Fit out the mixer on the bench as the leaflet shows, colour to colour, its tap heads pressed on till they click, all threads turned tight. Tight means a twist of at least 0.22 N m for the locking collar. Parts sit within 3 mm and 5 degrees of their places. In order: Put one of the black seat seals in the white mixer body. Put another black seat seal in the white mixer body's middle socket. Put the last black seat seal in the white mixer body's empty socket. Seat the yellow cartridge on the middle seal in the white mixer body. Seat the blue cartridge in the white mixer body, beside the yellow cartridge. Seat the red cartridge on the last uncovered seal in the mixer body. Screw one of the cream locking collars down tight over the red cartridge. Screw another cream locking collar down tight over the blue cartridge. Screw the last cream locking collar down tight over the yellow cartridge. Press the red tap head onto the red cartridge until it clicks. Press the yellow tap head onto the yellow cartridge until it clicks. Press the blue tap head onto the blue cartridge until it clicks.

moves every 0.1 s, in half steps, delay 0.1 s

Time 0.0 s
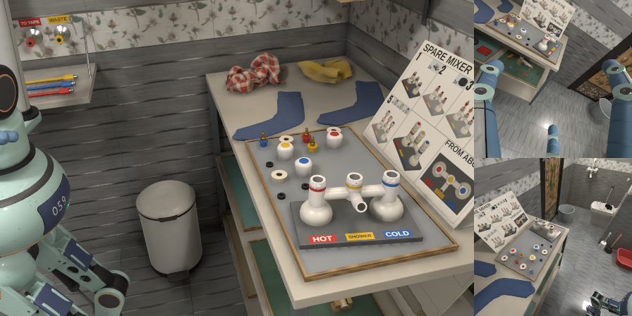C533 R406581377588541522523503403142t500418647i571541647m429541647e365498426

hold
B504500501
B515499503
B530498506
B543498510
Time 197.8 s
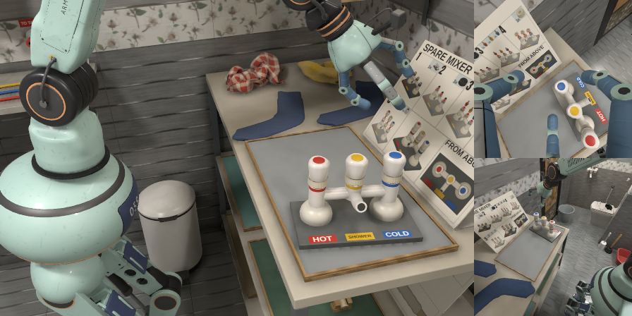C533 R562585427564577490431550448090t500447647i546526647m454526646e444502447

hold
hold
hold
hold
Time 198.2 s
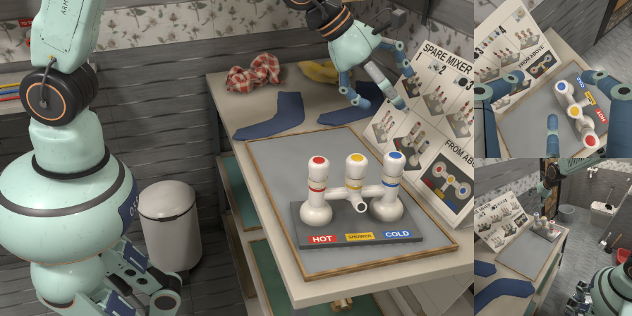C533 R563585428564577490431550448090t500447647i546526647m454526646e445502447

hold
hold
hold
hold
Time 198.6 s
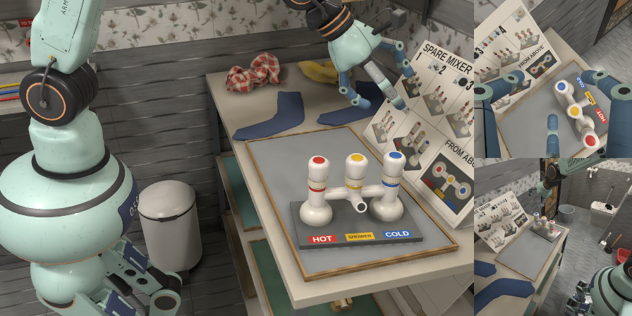C533 R563585428564577490431550448090t500447647i546526647m454526646e445502447

done
